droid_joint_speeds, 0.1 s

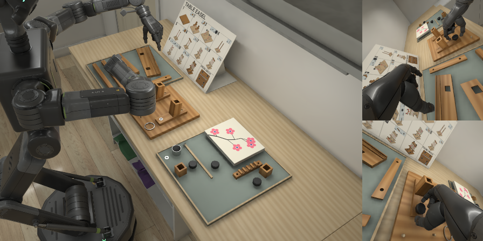R joints 88 6 -103 108 47 -90 109, 400 68 926, 0 0 -100, 100 -3 0, 25, tips 14 18 124, 15 74 125, 6 43 74, -10 41 64, -22 39 58. L joints 68 62 -56 83 103 -74 -44, 505 343 1013, 0 0 -100, -50 87 0, 56, tips 15 2 124, 15 -95 125, 6 -44 74, -10 -40 66, -22 -39 60. Torso joints 328. Base. Camera 237 -1059 1887, 20 68 -70, 96 -28 0

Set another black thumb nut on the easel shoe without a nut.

[0.02, 0.05, 0.01, 0.08, 0.01, -0.03, 0.02, 0.74, 0.000, 0.000, 0.000, 0.000, 0.000, 0.000, 0.000, 0.000, 0.000, 0.000, 0.000, 0.000, 0.000, 0.000, 0.000, 0.00, 0.00, 0.00, 0.00, 0.00, 0.00, 0.00, 0.42, 0.000, 0.000, 0.000, 0.000, 0.000, 0.000, 0.000, 0.000, 0.000, 0.000, 0.000, 0.000, 0.000, 0.000, 0.000, 0.000, 0.000, 0.000, 0.00]
